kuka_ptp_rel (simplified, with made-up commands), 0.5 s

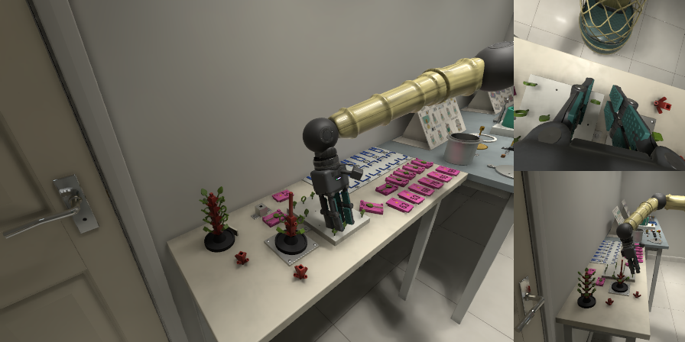R joints 91 25 75 92 -70 -83 -114, 690 8 80, -35 1 -94, 5 100 0, 30. Torso joints 666. Camera 400 473 506, 72 -52 -46, -61 -79 -7

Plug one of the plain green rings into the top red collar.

PTP_REL {A1 -0.83, A2 -0.31, A3 -1.08, A4 -0.56, A5 -0.63, A6 1.31, A7 -0.52}
